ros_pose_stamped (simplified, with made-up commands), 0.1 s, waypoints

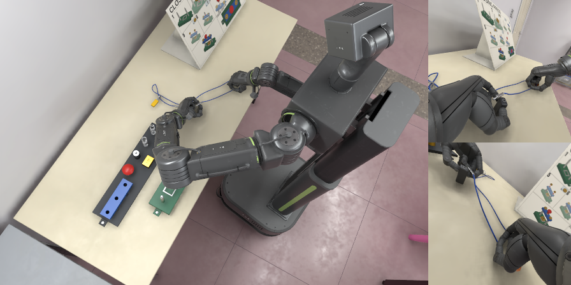R 361 -35 -1, -1 7 -100, 99 13 0, 0, tips 14 35 90, 16 43 91, 6 38 53, -8 36 47, -19 35 43. L 410 131 33, -52 -61 -60, -78 62 5, 7, tips 15 -25 91, 15 -51 93, 5 -38 52, -9 -36 47, -18 -35 43. Base. Camera 80 643 1292, 15 -32 -94, -79 -60 8
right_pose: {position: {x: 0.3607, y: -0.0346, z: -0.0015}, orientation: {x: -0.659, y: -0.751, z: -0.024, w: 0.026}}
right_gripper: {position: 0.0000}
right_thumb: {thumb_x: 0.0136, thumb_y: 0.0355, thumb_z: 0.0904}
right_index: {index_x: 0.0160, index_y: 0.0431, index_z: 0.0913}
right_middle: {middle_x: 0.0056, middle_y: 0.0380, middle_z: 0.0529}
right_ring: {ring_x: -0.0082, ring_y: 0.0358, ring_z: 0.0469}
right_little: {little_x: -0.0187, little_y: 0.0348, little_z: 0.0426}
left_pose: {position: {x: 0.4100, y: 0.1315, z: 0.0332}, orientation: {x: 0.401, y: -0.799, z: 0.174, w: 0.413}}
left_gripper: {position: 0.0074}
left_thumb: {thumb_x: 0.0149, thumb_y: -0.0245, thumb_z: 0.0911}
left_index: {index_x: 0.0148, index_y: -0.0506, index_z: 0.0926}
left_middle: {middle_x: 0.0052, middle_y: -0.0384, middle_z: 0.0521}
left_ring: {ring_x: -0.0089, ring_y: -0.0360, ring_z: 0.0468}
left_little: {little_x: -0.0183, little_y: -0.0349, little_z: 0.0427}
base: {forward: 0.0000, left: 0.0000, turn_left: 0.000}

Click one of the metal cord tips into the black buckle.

right_pose: {position: {x: 0.3605, y: -0.0345, z: -0.0029}, orientation: {x: -0.659, y: -0.751, z: -0.023, w: 0.026}}
right_thumb: {thumb_x: 0.0158, thumb_y: 0.0437, thumb_z: 0.0858}
right_index: {index_x: 0.0180, index_y: 0.0354, index_z: 0.0869}
right_middle: {middle_x: 0.0056, middle_y: 0.0380, middle_z: 0.0528}
right_ring: {ring_x: -0.0083, ring_y: 0.0359, ring_z: 0.0468}
right_little: {little_x: -0.0185, little_y: 0.0348, little_z: 0.0425}
left_pose: {position: {x: 0.4134, y: 0.1410, z: 0.0338}, orientation: {x: 0.405, y: -0.809, z: 0.166, w: 0.392}}
left_gripper: {position: 0.0000}
left_thumb: {thumb_x: 0.0153, thumb_y: -0.0348, thumb_z: 0.0869}
left_index: {index_x: 0.0164, index_y: -0.0406, index_z: 0.0874}
left_middle: {middle_x: 0.0052, middle_y: -0.0375, middle_z: 0.0529}
left_ring: {ring_x: -0.0091, ring_y: -0.0362, ring_z: 0.0465}
left_little: {little_x: -0.0180, little_y: -0.0349, little_z: 0.0427}
base: {forward: 0.0000, left: -0.0001, turn_left: 0.000}
